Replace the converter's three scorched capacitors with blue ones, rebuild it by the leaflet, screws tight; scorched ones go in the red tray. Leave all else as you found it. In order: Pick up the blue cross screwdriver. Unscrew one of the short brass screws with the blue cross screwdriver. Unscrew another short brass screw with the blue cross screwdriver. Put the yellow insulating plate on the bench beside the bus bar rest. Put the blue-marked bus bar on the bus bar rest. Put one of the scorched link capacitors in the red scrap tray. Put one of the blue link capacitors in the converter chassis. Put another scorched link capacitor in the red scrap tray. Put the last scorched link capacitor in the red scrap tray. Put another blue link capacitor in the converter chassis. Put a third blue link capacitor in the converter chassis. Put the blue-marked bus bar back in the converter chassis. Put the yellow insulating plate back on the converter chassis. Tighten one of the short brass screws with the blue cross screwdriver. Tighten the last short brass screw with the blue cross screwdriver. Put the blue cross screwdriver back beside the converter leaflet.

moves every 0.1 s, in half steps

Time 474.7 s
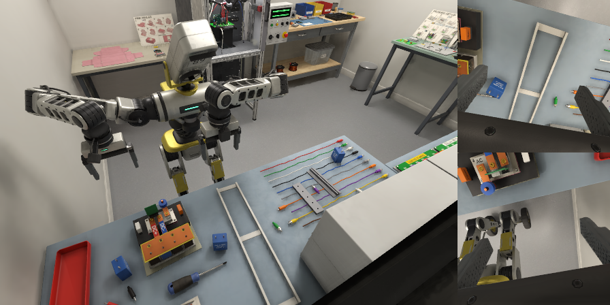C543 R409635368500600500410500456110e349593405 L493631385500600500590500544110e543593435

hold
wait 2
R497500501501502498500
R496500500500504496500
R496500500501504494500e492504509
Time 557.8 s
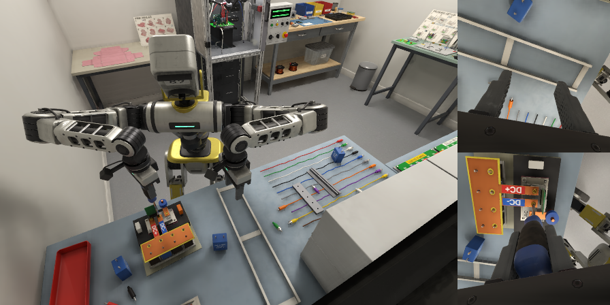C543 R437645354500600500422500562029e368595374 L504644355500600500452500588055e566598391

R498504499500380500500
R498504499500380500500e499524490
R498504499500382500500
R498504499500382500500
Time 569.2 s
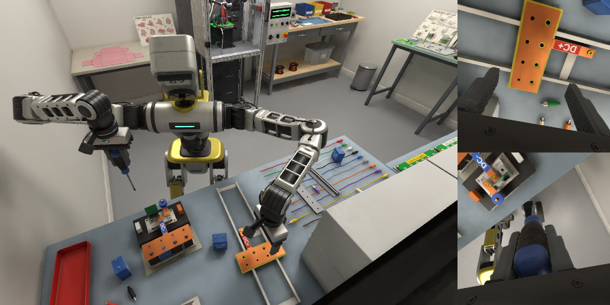C543 R414629370500600500400500494029e348593393 L530671328499600499461500592083e569612388

L417476499503496499500
L402490500
L395498500500496500497
L392500501499496502497
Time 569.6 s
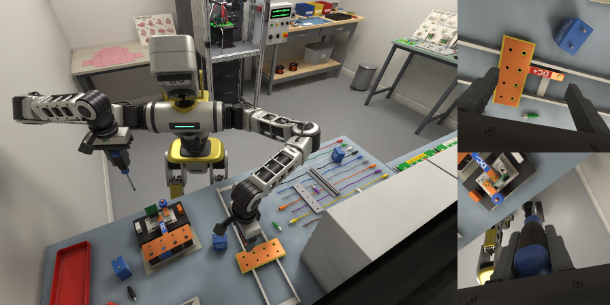C543 R414629370500600500400500494029e348593393 L508666328500600500458500591080e558609379

L392500501e434484458
L393500499500498500500
L393500499498496499500
L392500501500496500500
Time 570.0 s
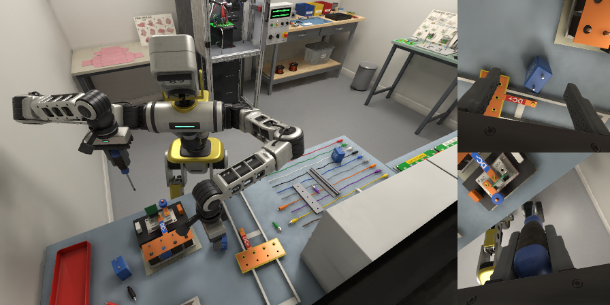C543 R414629370500600500400500494029e348593393 L484666328500600500456500590080e542606370

L393500499500496500500
L393500499
L393500499499498502500
L400500500499496502500
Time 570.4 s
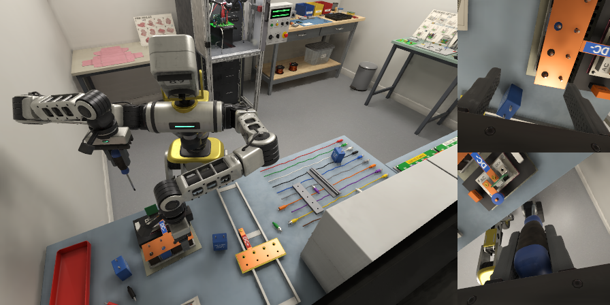C543 R414629370500600500400500494029e348593393 L460666328500600500454500589080e522607364

L408500501
L430500500500498500500
L456500499
L479500499
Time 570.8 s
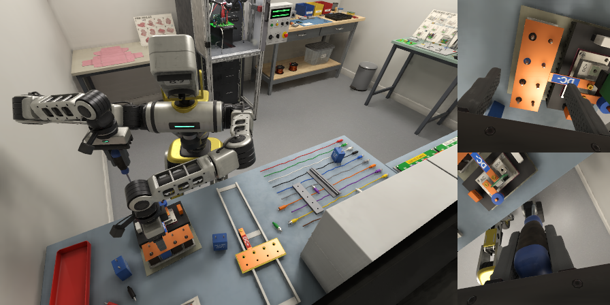C543 R414629370500600500400500494029e348593393 L445666328501600500452500588080e507608363

hold
hold
hold
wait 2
L501500498
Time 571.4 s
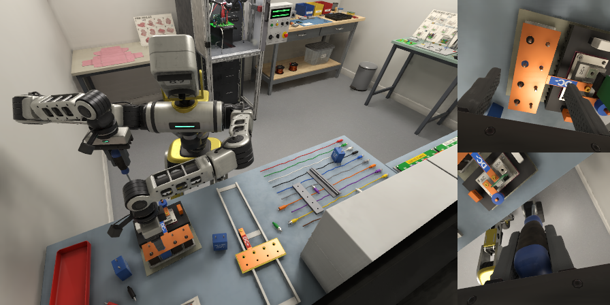C543 R414629370500600500400500494029e348593393 L444666328500600500452500588080e507608363

hold
hold
hold
L500514500
L500530500
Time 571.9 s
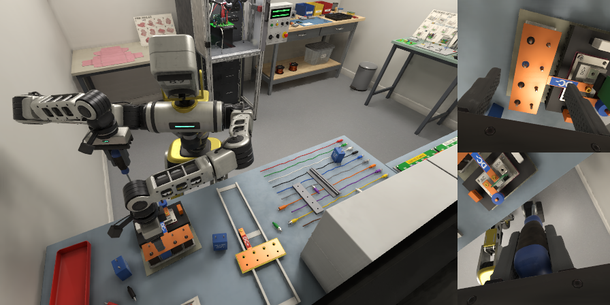C543 R414629370500600500400500494029e348593393 L444666327500600500452500588080e507609363

L500548500
L500558500
L500558500
L500548500
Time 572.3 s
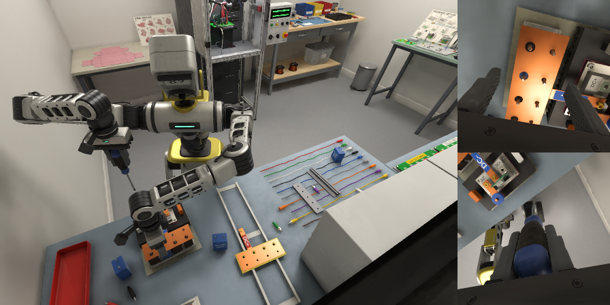C543 R414629370500600500400500494029e348593393 L444679328500600500452500588080e507615362

L500532500
L500518500
hold
hold
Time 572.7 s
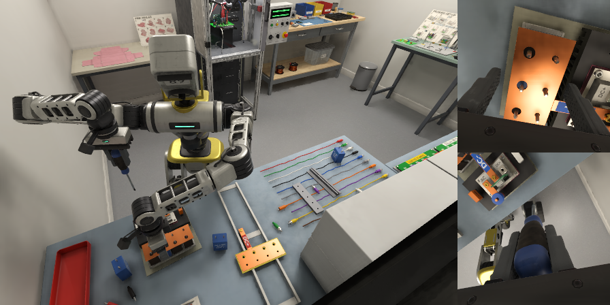C543 R414629370500600500400500494029e348593393 L444684328500600500452500588080e506617362

L500500500500500500460
L500500500500500500460
L500500500500500500460
L500500500500500500490
L500500500500500500490
L500500500500500500490
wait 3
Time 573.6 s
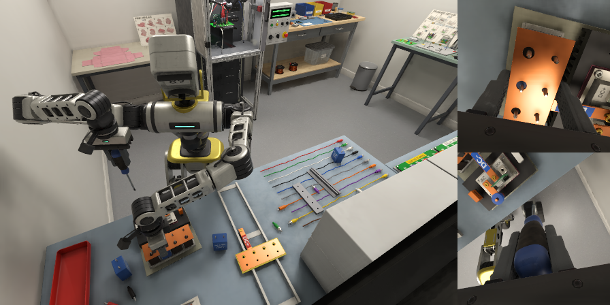C543 R414629370500600500400500494029e348593393 L444684328500600500452500588058e506617362

hold
L500494500
L500486500
L500474500
L502466501
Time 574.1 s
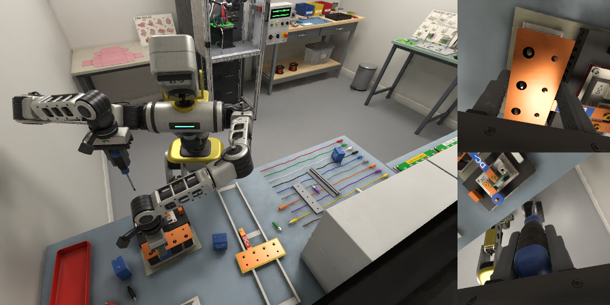C543 R414629370500600500400500494029e348593393 L444681327500600500452500588058e507616362

L505454503e506468506
L510446506
L525446517500502500500
L544452529500504500500
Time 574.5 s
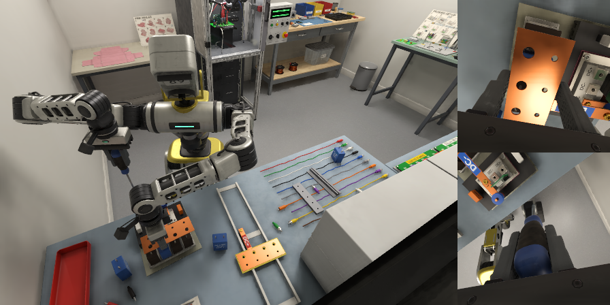C543 R414629370500600500400500494029e348593393 L446672329500600500453500588058e511609363

L565468539
L581486548503504499500
L589496554503504499500
L591498555501504498500
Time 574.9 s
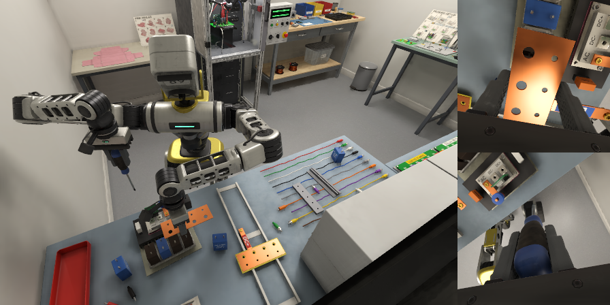C543 R414629370500600500400500494029e348593393 L461666338500600500455500589058e530604366

L593498556501504498500
L593500556
L593502556503504499500
L591500555e587502557
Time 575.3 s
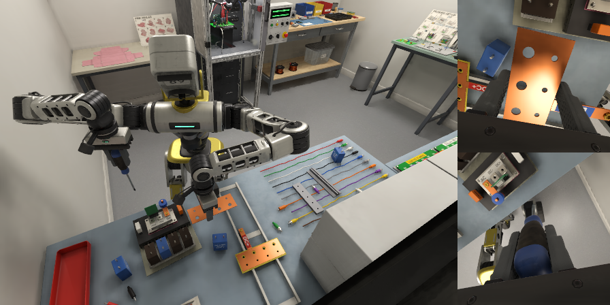C543 R414629370500600500400500494029e348593393 L484666351500600500458500591058e551604376

L589502554501504498500e583504564
L585508553501504498500e577514565
L572528543501504498500e563528554
L553550532501504498500e546534540
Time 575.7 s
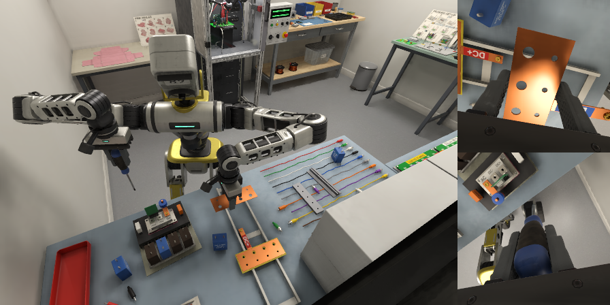C543 R414629370500600500400500494029e348593393 L502669362500600499461501592058e568607389

L533572520503504499500e525532520
L517580510
L509564505500502500500
L505542503
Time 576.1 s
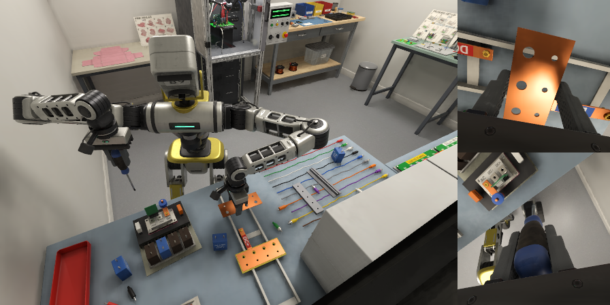C543 R414629370500600500400500494029e348593393 L506683365500600501462499593058e572614391

L502520501
hold
hold
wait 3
L499498502
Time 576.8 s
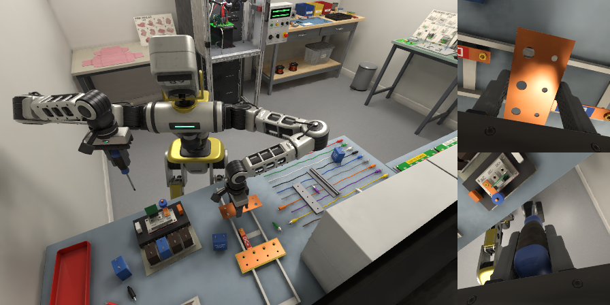C543 R414629370500600500400500494029e348593393 L507687365500600500463500593058e572615391

hold
hold
hold
L498510499
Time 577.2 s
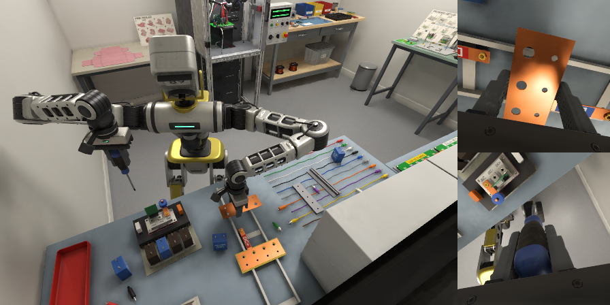C543 R414629370500600500400500494029e348593393 L506687365500600500463500593058e572615391

L498520499
L500530500
L502536501
L500534500499500502500
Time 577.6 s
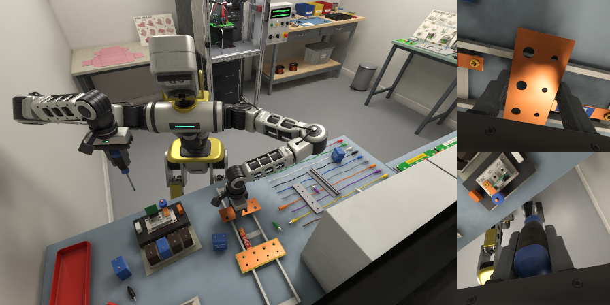C543 R414629370500600500400500494029e348593393 L506693365500600500463500593058e571618390

L500526500
L500516500
L500508500
L500504500
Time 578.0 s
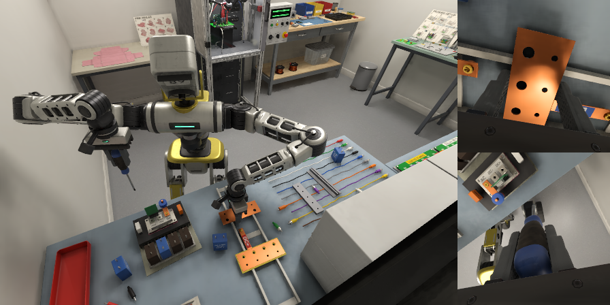C543 R414629370500600500400500494029e348593393 L506698365499600500463500593058e571620389

L500500500
hold
hold
L500500500500500500520
hold
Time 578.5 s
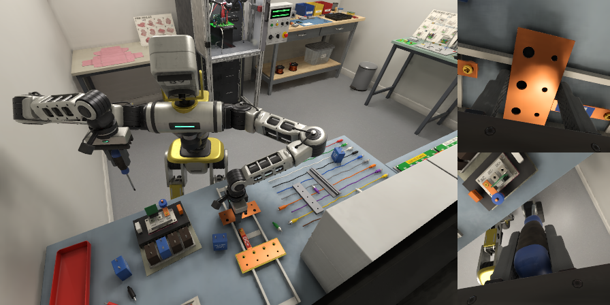C543 R414629370500600500400500494029e348593393 L506698365499600499463500593074e571621389

hold
hold
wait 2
L500488500
L500474500
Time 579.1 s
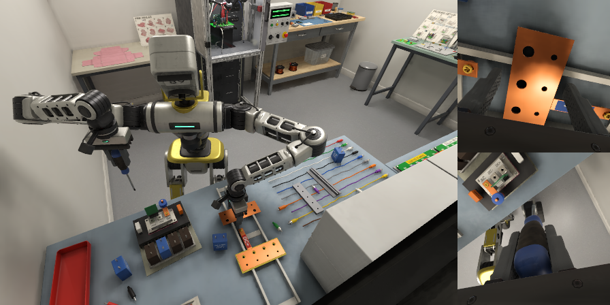C543 R414629370500600500400500494029e348593393 L506698365499600500463500593078e571620389

L500452500e502474508
L497434498
L488422493500498500500
L478424487501496498497
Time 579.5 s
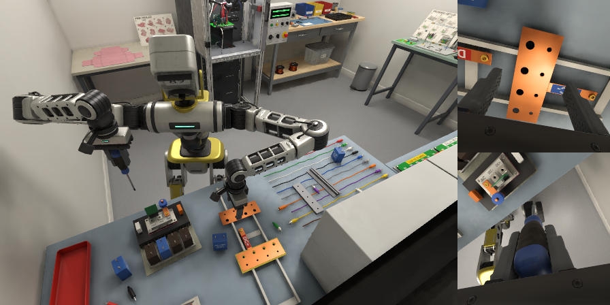C543 R414629370500600500400500494029e348593393 L506686365499600499463500593078e571614391

L457442474501494498500
L436464459502494501500
L419484449500494500500e425478434
L410496444500494500500e410482432
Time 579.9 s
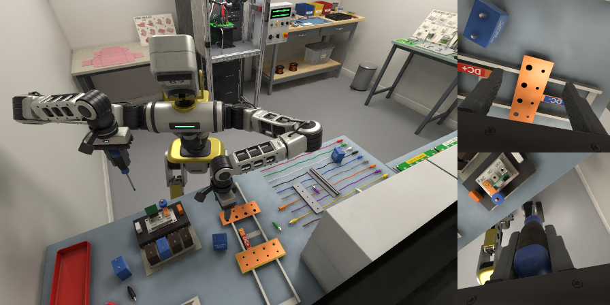C543 R414629370500600500400500494029e348593393 L492674356500600500458500591075e559608380

L407500442500494500500
L407502442500494500497
L412502445500494500500
L419500449497494501500
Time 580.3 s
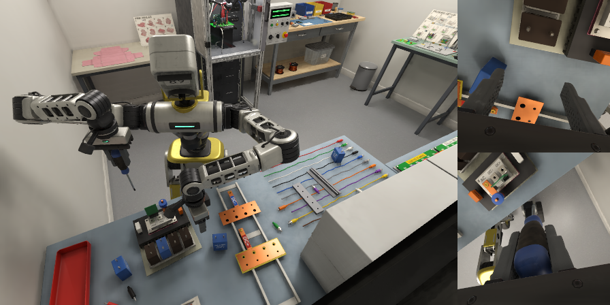C543 R414629370500600500400500494029e348593393 L472674344501600501454499589072e538608368

L439500461
L460502474499498502500
L482500487
L496500495
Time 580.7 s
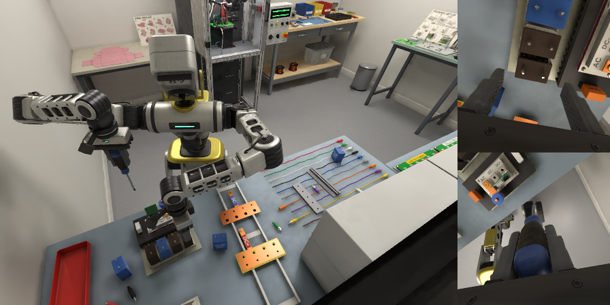C543 R414629370500600500400500494029e348593393 L462674338500600501452499588072e528609364

hold
hold
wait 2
L500510500
L500520500
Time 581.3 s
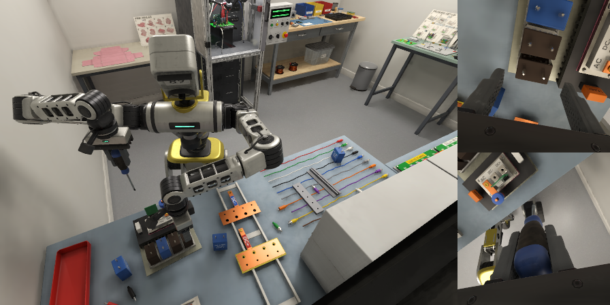C543 R414629370500600500400500494029e348593393 L462675338500600500452500588072e528609364

L500534500
L501546498
L501550498
L500548500
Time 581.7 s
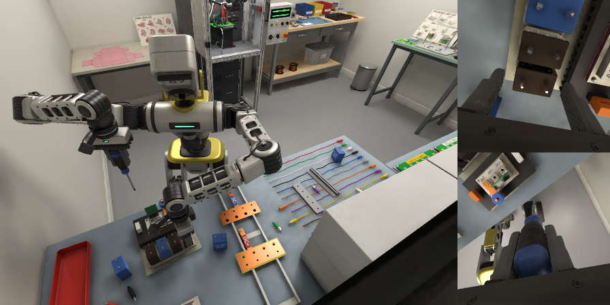C543 R414629370500600500400500494029e348593393 L462684337500600500452500588072e528614363

L500536500
L500522500
L500510500
hold
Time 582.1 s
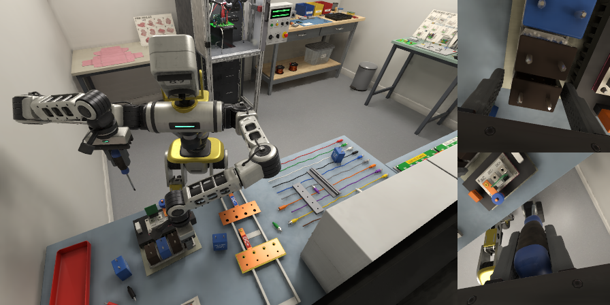C543 R414629370500600500400500494029e348593393 L462690337500600500452500588072e527617363

hold
L500500500500500500460
L500500500500500500460
L500500500500500500460
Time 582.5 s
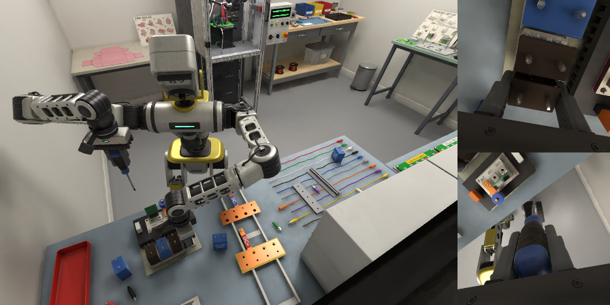C543 R414629370500600500400500494029e348593393 L462690337500600500452500588050e527617363

L501500498500500500490
L501500498500500500490
L501500498500500500490
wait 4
L500486500
L500466500e498474503
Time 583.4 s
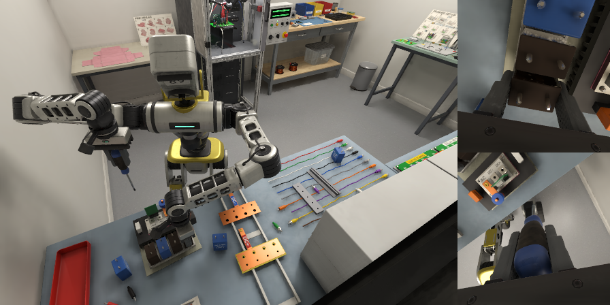C543 R414629370500600500400500494029e348593393 L462688337500600501452499588050e528617363

L500440500
L500422500
L502408501
L505408499
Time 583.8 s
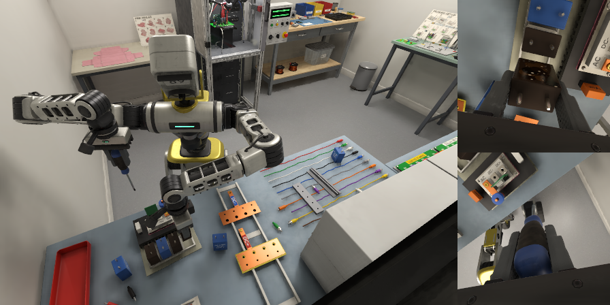C543 R414629370500600500400500494029e348593393 L463670337500600500452500588050e529608365

L523424497
L544448494
L566474491
L579494489
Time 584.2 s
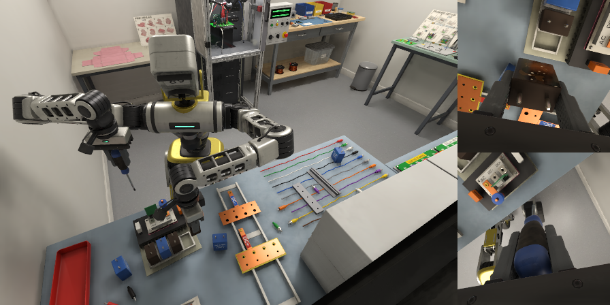C543 R414629370500600500400500494029e348593393 L474661336500600500452500588050e536603368

L566502491
L545504495
L523502497
hold
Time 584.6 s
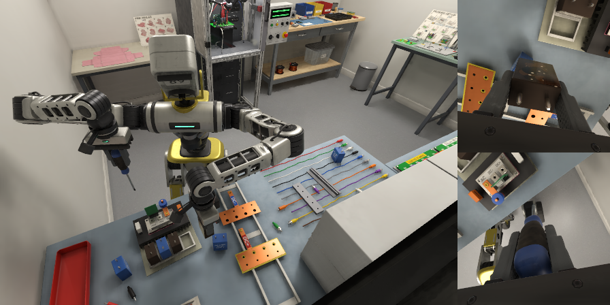C543 R414629370500600500400500494029e348593393 L482661335500600500452500588050e544604371

hold
L498500499
B499500500
B494500495
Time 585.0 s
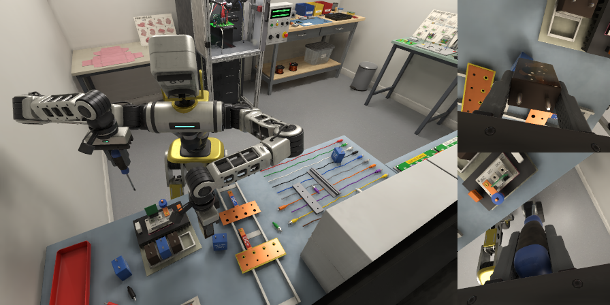C543 R414629370500600500400500494029e348593394 L482661334500600500452500588050e544604371

B486500486
B476501475
B466501465
L498498503 B457501457
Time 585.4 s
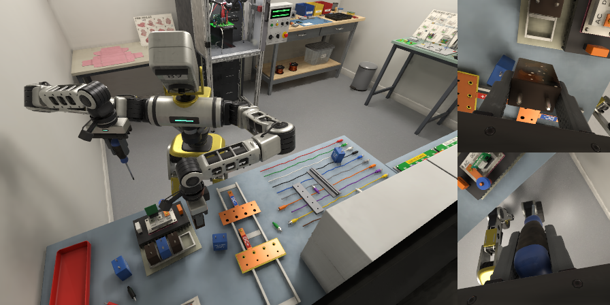C543 R409629383500600500400500501029e345593411 L474662342500600501459499591050e539604375

R498498503 B450502450
B444503443
L500498500 B439504437
B435504434
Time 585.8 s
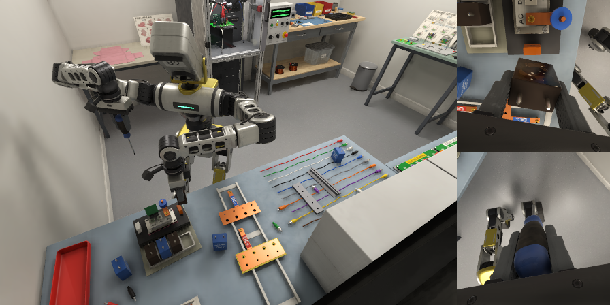C543 R400629417500600500402500518029e342593455 L457662365500600501475499597050e526604386

B434504432
B434504432
R500500500 B435504433
B437504436
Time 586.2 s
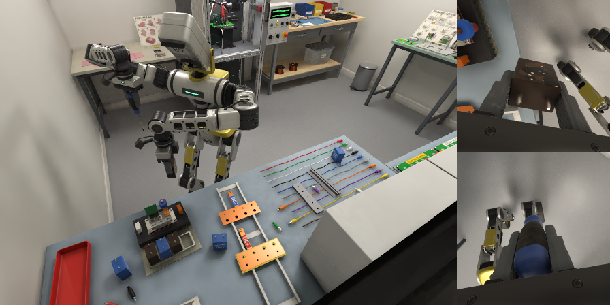C543 R397629464500600500409500541029e348593508 L441661401500600500498500600050e515604403

B441504440
B447503446
L501500498 B454502452
B462501460
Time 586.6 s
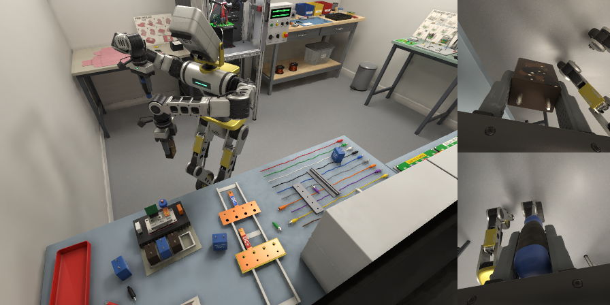C543 R402629496500600500416500555029e362593550 L436661426500600500514500599050e508604417

R501500498 B470501470
L501500498 B480500480
R500500496 B490500490
R499500495 L500500496 B500500498
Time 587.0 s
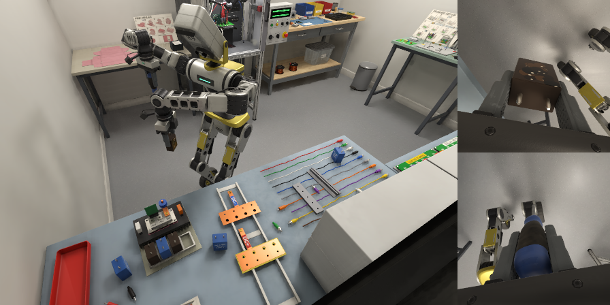C543 R405629506500600500419500559029e369593566 L435661435500600500519500598050e506604424

B510500502
B519500504
B527500506
B535500509
